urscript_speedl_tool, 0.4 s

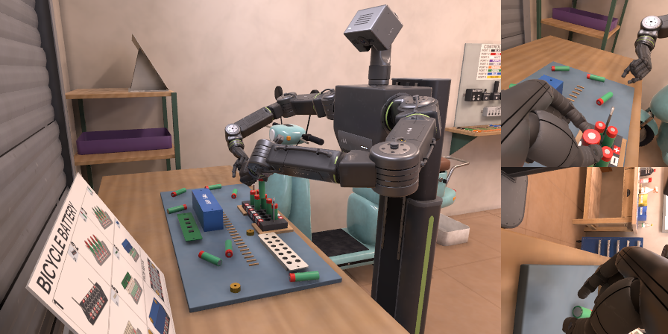R -52 406 1387, -35 77 -54, 84 0 -55, 13, tips 13 21 105, 13 58 106, 5 36 62, -8 34 55, -18 32 50. L 29 309 1029, 41 64 64, 84 0 -54, 6, tips 13 -27 104, 13 -54 105, 6 -38 53, -9 -36 47, -18 -35 42. Base. Camera 461, 0 26 97, 100 1 0

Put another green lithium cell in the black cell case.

speedl(in_tool([0.000, 0.000, 0.000, 0.00, 0.00, 0.00]), a=5) # right
rq_move(213) # right
set_thumb([0.000, 0.000, 0.000]) # right
set_index([0.000, 0.000, 0.000]) # right
set_middle([0.000, 0.000, 0.000]) # right
set_ring([0.000, 0.000, 0.000]) # right
set_little([0.000, 0.000, 0.000]) # right
speedl(in_tool([-0.025, 0.004, 0.025, 0.04, -0.11, 0.04]), a=5) # left
rq_move(255) # left
set_thumb([0.000, 0.002, 0.000]) # left
set_index([0.000, 0.000, 0.000]) # left
set_middle([0.000, 0.000, 0.000]) # left
set_ring([0.000, 0.000, 0.000]) # left
set_little([-0.001, 0.000, 0.003]) # left
set_base([0.000, 0.000, 0.000])
